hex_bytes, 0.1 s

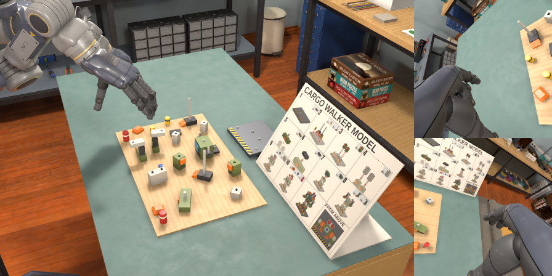R -179 504 812, 0 100 0, 100 0 -9, 96, tips 15 -12 123, 21 106 124, 4 106 125, -13 107 122, -28 104 102. L -298 709 1310, -20 96 17, -68 -1 -73, 72, tips 15 12 123, 15 -105 124, 6 -44 74, -10 -40 66, -21 -39 60. Base. Camera 914, 0 59 81, 100 1 0

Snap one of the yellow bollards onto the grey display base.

7FA7F97FE8008008000008008008008008008008008008008008008008008008007FE8077FD80080080040480080080080080080080080080080080080080080080081F8337E4
